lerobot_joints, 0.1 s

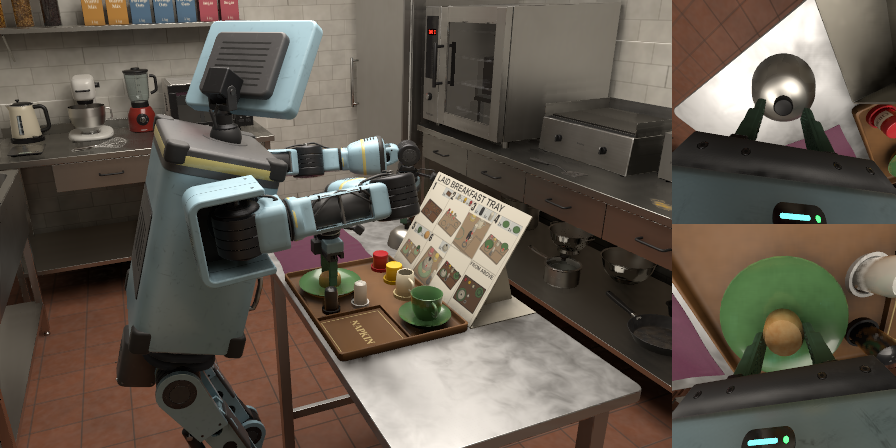R joints 112 3 -109 109 88 -71 106, 317 49 44, 0 0 -100, 0 -100 0, 52. L joints 97 19 -69 41 71 -94 -26, 657 260 94, 0 0 -100, -71 -70 0, 50. Torso joints 475. Base. Camera -142 -1288 742, 32 88 -36, 94 -35 -3
{"right_j1.pos": 111.7, "right_j2.pos": 2.6, "right_j3.pos": -108.5, "right_j4.pos": 109.3, "right_j5.pos": 88.4, "right_j6.pos": -71.1, "right_j7.pos": 106.3, "right_grip.pos": 47, "left_j1.pos": 97.4, "left_j2.pos": 19.1, "left_j3.pos": -69.5, "left_j4.pos": 41.0, "left_j5.pos": 70.7, "left_j6.pos": -94.0, "left_j7.pos": -25.8, "left_grip.pos": 45, "t1.pos": 474.8, "forward.pos": 0.0, "left.pos": 0.0, "turn_left.pos": 0.0}

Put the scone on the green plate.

{"right_j1.pos": 111.5, "right_j2.pos": 2.6, "right_j3.pos": -108.7, "right_j4.pos": 109.3, "right_j5.pos": 88.1, "right_j6.pos": -70.9, "right_j7.pos": 106.4, "right_grip.pos": 69, "left_j1.pos": 96.0, "left_j2.pos": 19.0, "left_j3.pos": -69.4, "left_j4.pos": 40.6, "left_j5.pos": 70.2, "left_j6.pos": -92.6, "left_j7.pos": -26.0, "left_grip.pos": 45, "t1.pos": 474.6, "forward.pos": 0.0, "left.pos": -0.1, "turn_left.pos": 0.0}
